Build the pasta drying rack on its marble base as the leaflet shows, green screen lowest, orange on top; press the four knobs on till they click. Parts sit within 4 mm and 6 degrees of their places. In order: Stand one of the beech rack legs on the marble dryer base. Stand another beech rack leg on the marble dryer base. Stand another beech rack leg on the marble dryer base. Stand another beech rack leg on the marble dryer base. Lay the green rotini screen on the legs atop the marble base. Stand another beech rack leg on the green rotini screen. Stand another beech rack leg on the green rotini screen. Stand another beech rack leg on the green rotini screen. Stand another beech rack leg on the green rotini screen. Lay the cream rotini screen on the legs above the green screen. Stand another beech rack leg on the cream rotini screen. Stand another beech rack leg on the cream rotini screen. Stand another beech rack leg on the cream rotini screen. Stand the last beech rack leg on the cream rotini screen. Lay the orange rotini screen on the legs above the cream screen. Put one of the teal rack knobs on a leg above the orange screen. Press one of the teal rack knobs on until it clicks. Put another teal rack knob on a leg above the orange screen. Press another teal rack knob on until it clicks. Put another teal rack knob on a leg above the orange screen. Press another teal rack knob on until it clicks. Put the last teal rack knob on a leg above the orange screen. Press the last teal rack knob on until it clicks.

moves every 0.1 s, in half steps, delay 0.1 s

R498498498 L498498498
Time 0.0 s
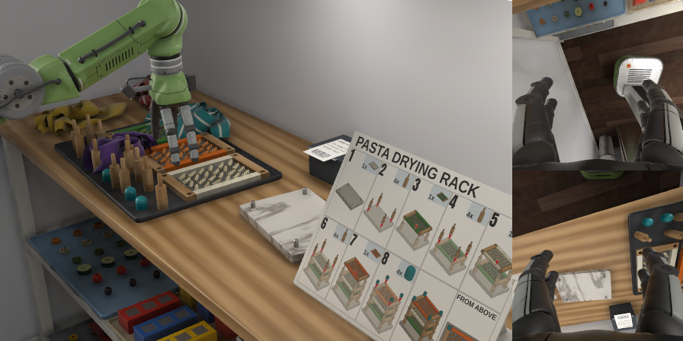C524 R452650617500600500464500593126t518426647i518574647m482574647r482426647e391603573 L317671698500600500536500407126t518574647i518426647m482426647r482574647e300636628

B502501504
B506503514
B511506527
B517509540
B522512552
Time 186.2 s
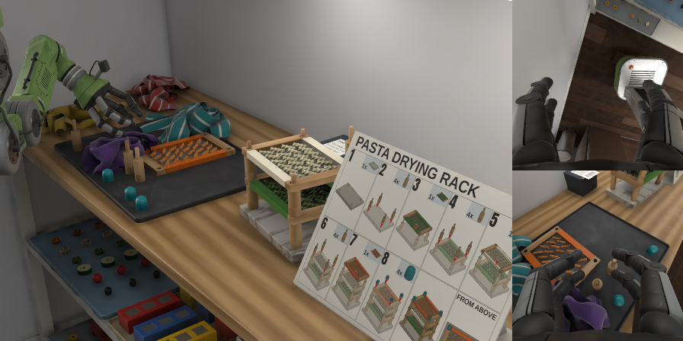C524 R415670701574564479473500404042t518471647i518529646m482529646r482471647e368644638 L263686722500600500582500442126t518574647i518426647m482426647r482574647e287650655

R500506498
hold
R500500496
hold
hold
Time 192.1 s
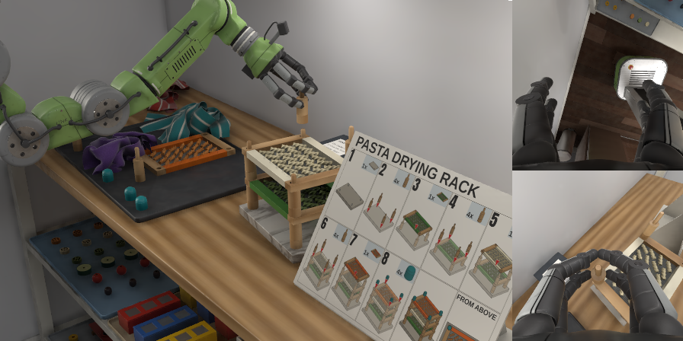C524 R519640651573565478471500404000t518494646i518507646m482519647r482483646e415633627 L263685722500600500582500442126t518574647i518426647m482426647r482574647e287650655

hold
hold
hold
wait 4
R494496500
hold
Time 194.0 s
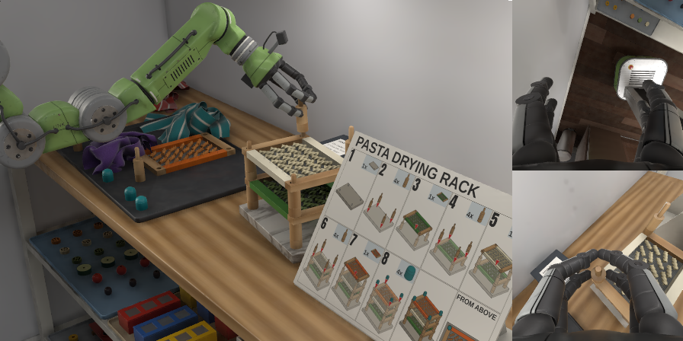C524 R518645651573564478471500404000t518494646i518507646m482519647r482483646e414636626 L263685722500600500582500442126t518574647i518426647m482426647r482574647e287650655

R498510498
hold
hold
hold
R498498498500498500500t500500499i500499499m500496499r500504499
Rt500490501i500508501m500502500r500498500
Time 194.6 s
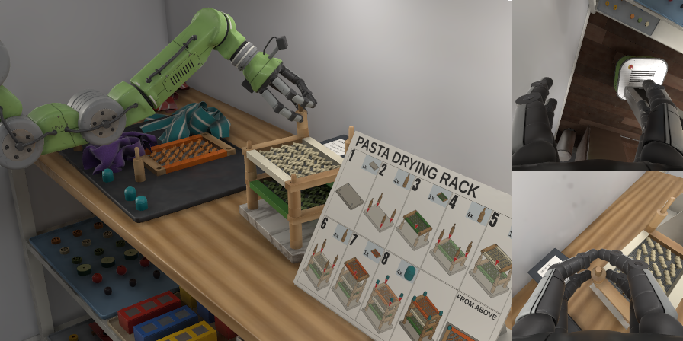C524 R518646651573564479472500404000t518493646i518508646m482519647r482483646e413637626 L263685722500600500582500442126t518574647i518426647m482426647r482574647e287650655

R498498498500496500500t500480501i500518501m500508500r500491500
R498494498t500479501i500521501m500509500r500489500
R498476498i500515500m500508500
R498450500m500504500r500495500
R494422500
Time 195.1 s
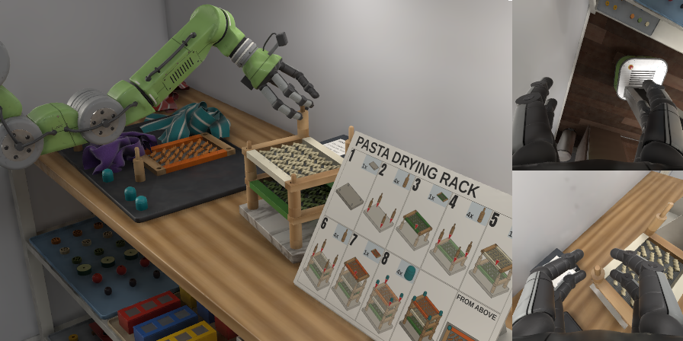C524 R518639651574564480474500404042t518471647i518529647m482529647r482472647e414635626 L263685722500600500582500442126t518574647i518426647m482426647r482574647e287650655

R486410503
R455444515500498502500
R424488529500498506500
R408520534502498506500
R406538536502496506500
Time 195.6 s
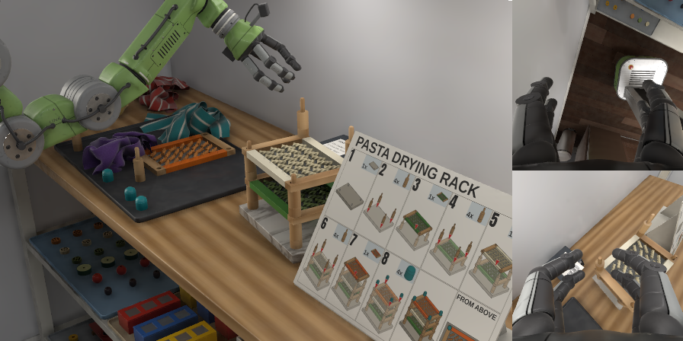C524 R501632658572567482476501403042t518471647i518529647m482529647r482471647e408632628 L263685722500600500582500442126t518574647i518426647m482426647r482574647e287650655

R406548536500496506500
R408548536501498508500
R408550536501498508500
R408550534501498508500
R406550534501496508500
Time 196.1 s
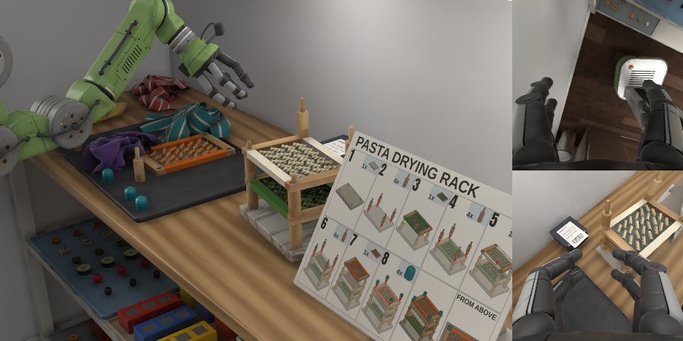C524 R476645668569571486479500402042t518471647i518529647m482529647r482471647e393640626 L263685722500600500582500442126t518574647i518426647m482426647r482574647e287650655

R406548536502496506500
R406548536500496506500
R408548534501496508500
R408548534501496508500
R408550536501496508500
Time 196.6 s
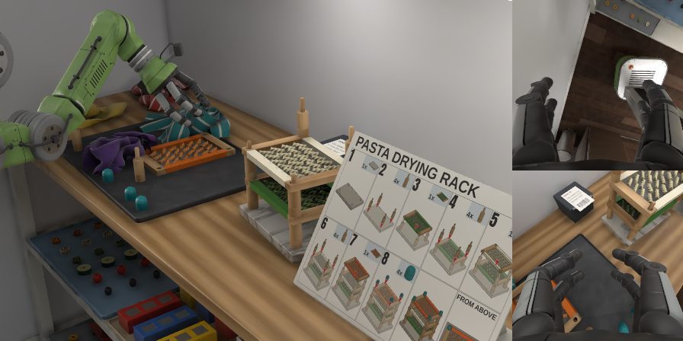C524 R451658678566574489484500401042t518471647i518529647m482529647r482471647e381645622 L263685722500600500582500442126t518574647i518426647m482426647r482574647e287650655

R408550536501496508500
R408548534501496508500
R410546532500496506500
R418542529502496506500
R437534524
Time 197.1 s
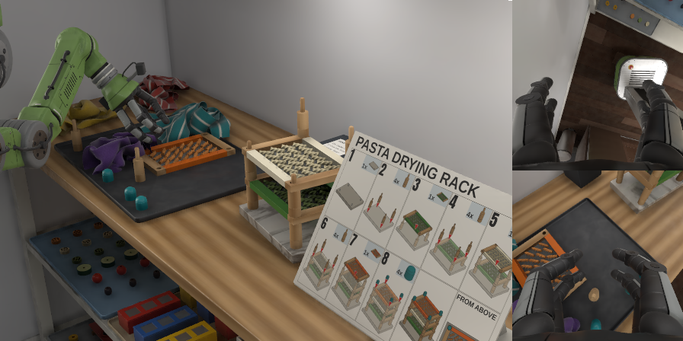C524 R429669687563577492487500401042t518471647i518529647m482529647r482471647e374648621 L263685722500600500582500442126t518574647i518426647m482426647r482574647e287650655

R459524515500498504500
R478512505
R492504501
hold
hold
hold
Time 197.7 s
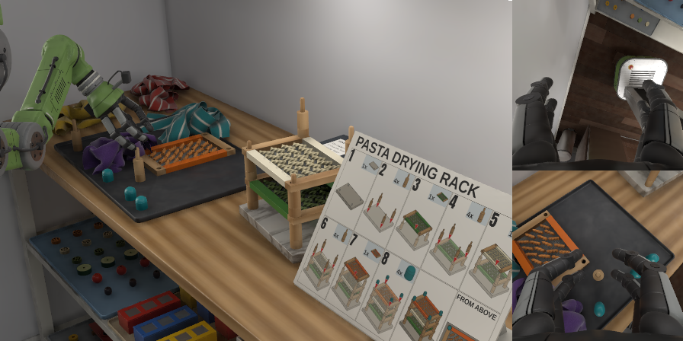C524 R423673689562578493488500401042t518471647i518529647m482529647r482471647e373649622 L263685722500600500582500442126t518574647i518426647m482426647r482574647e287650655

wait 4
R502500496
hold
hold
hold
R500520498t500506500i500495500m500495500r500505500
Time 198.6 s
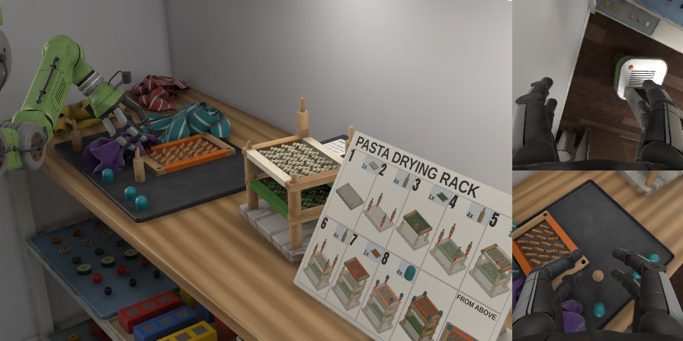C524 R423673689562578493488500401042t518471647i518529647m482529647r482471647e373649622 L263685722500600500582500442126t518574647i518426647m482426647r482574647e287650655

R498540498
R498550498t500506500i500495500m500495500r500505500
R500548498t500506500i500495500m500495500r500505500
R500536498t500506500i500495500m500495500r500505500
R500520498t500506500i500495500m500495500r500505500
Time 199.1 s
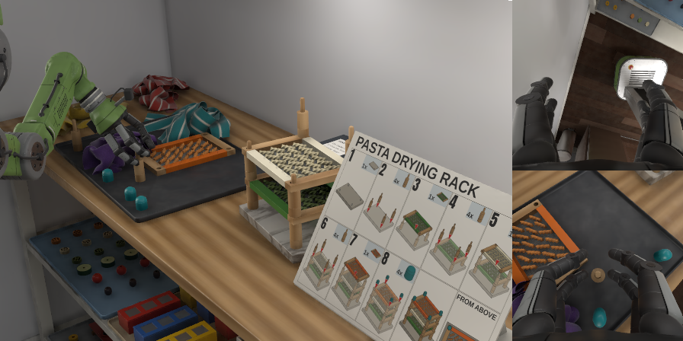C524 R423685689562578492488500401025t518481647i518522647m482522647r482478647e372655620 L263685722500600500582500442126t518574647i518426647m482426647r482574647e287650655

Rt500506500i500495500m500495500r500505500
Rt500506500i500495500m500495500r500505500
R500500498t500506500i500495500m500499500r500501500
Rt500506500i500494500
Rt500506500i500494500
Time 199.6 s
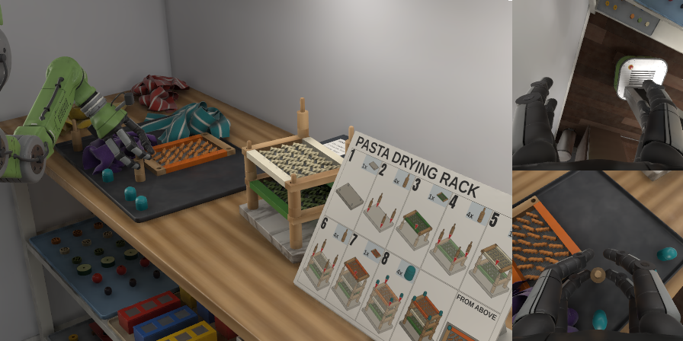C524 R423686689562578493488500401008t518490647i518515647m482519647r482481647e372655620 L263685722500600500582500442126t518574647i518426647m482426647r482574647e287650655

Rt500506500i500494500
Ri500494500
Ri500494500
Rt500502499i500498499m500497499r500502499
Rt500506497i500493496m500492497r500507497
Rt500505498i500495497m500493498r500506498
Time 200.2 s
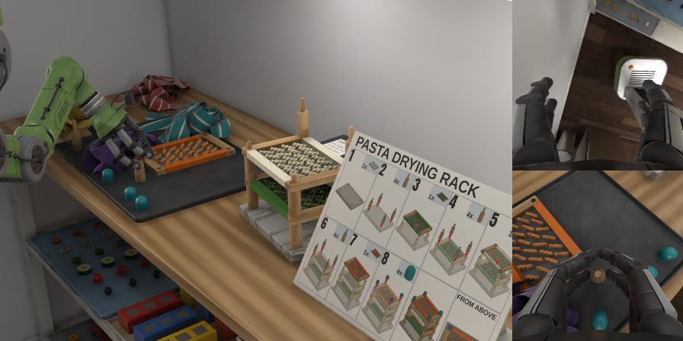C524 R423686689561579493488500401000t518496647i518509647m482518647r482482646e372655620 L263685722500600500582500442126t518574647i518426647m482426647r482574647e287650655

Rt500504498
R500484496
R500460496
R505438490
R517424481
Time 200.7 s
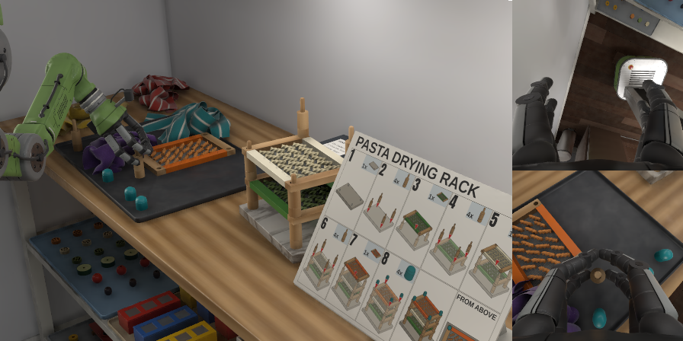C524 R423680689562579493489500401000t518496646i518509647m482518647r482482646e372652620 L263685722500600500582500442126t518574647i518426647m482426647r482574647e287650655

R532422464
R549432445e511486483
R560442434t500503498i500496498e513500479
R565448428500502500500e515500481
R565450428e515498483
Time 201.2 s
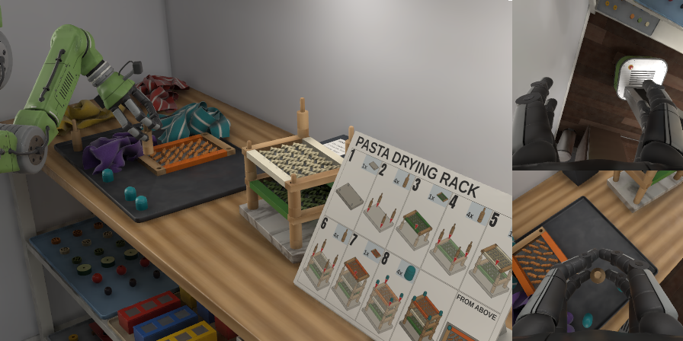C524 R435662676561579493489501401000t518496646i518509646m482518647r482482646e375649615 L263685722500600500582500442126t518574647i518426647m482426647r482574647e287651655

R565452428e517498485
R565454426t500502499
R565456426498502500500
R567458426
R567462424
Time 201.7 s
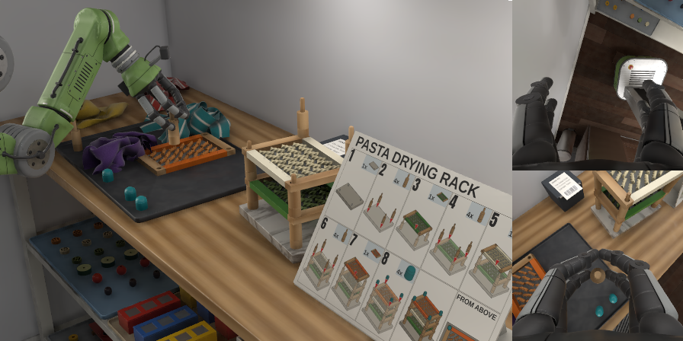C524 R453650657560579493488500401000t518496646i518509646m482518647r482482646e380646612 L263685722500600500582500442126t518574647i518426647m482426647r482574647e287651655

R569466421
R569470421500502498500
R571474421
R571480421
R571484421
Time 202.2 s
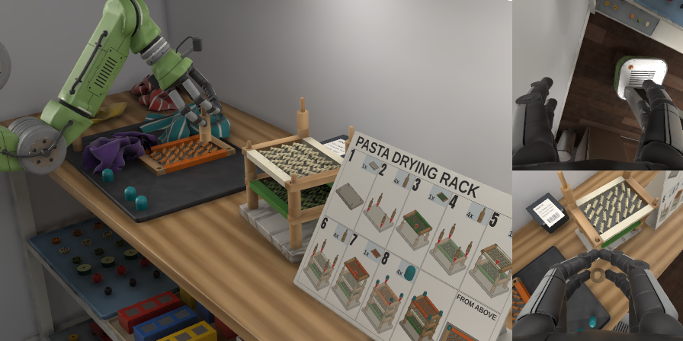C524 R473641636560579492487500401000t518496646i518509646m482518647r482482646e389644609 L263685722500600500582500442126t518574647i518426647m482426647r482574647e287651655

R571488419
R571492419500502498500
R571496421
R571500421
R571502421
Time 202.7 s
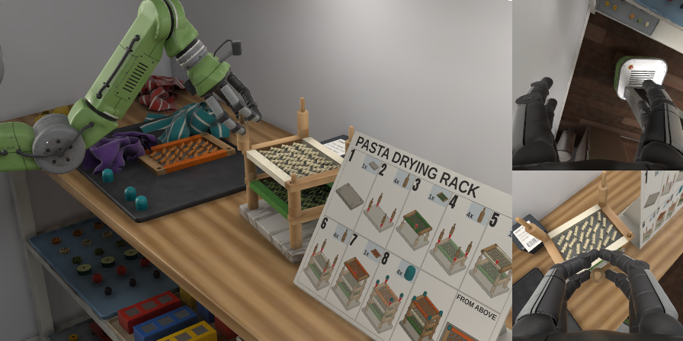C524 R493640614560579492486500401000t518496646i518509646m482518647r482482646e402642604 L263685722500600500582500442126t518574647i518426647m482426647r482574647e287651655

R569502423
R565502426
R554502438
R539500457500502498500
R521500477
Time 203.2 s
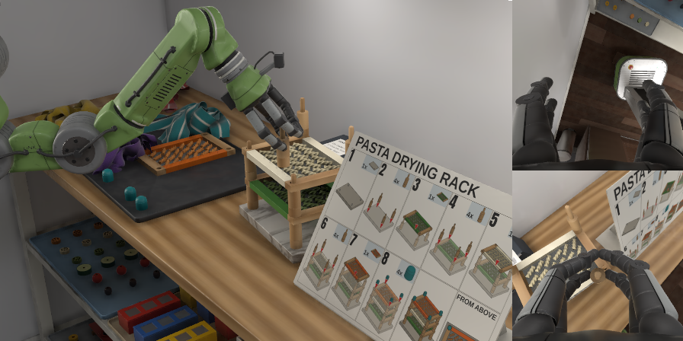C524 R511640595560579492486500401000t518496646i518509646m482518647r482482646e414639598 L263685722500600500582500442126t518574647i518426647m482426647r482574647e287651655

R505500492i500497498
R498498498
hold
hold
hold
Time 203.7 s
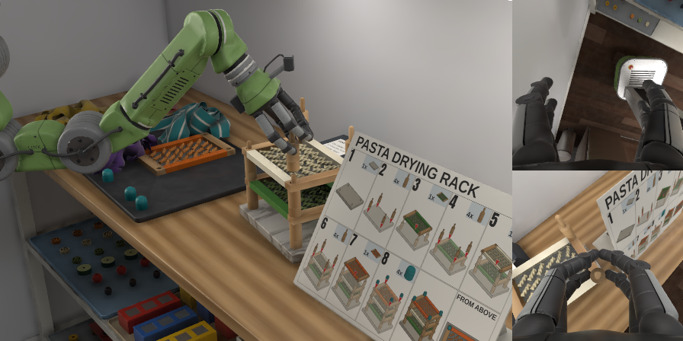C524 R513641593561579491485500401000t518496646i518509646m482518647r482482646e414639597 L263685722500600500582500442126t518574647i518426647m482426647r482574647e287651655

hold
Ri500496499
hold
hold
R496496500
hold
R496498500
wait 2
R498502496
R500504496
